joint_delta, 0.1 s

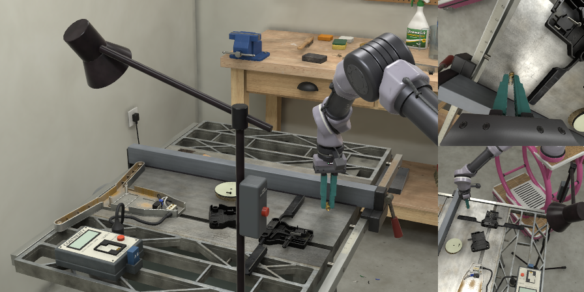R joints 75 61 -25 76 14 57 -15, 236 -794 30, 0 0 -100, 95 -31 0, 11. Camera 1037 623 877, -30 -87 -39, -94 34 -2

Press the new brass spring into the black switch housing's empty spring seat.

R491468512515466519449489
